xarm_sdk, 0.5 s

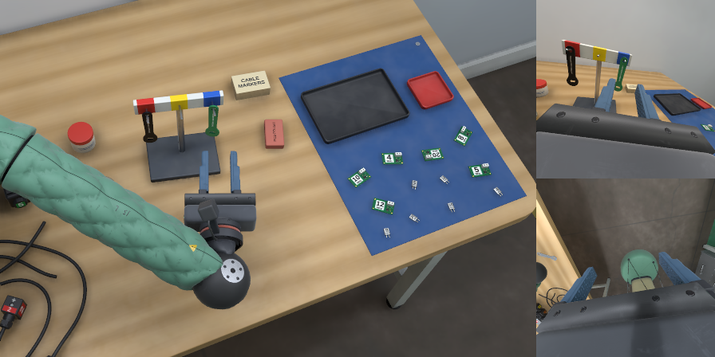R 639 52 293, 0 0 -100, 0 -100 0, 110. L 700 595 147, 42 91 0, 91 -42 -1, 35. Camera 447 103 1113, 28 39 -88, 88 -46 8
right.set_servo_cartesian([639.4, 51.6, 292.9, 179.9, 0.1, 0.0])
right.set_gripper_position(850)
left.set_servo_cartesian([700.0, 594.8, 147.2, -125.5, -89.6, 10.5])
left.set_gripper_position(274)

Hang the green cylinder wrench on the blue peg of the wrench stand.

right.set_servo_cartesian([639.6, 51.1, 292.7, 179.9, 0.1, 0.0])
left.set_servo_cartesian([696.5, 576.7, 151.9, -123.2, -89.7, 8.3])
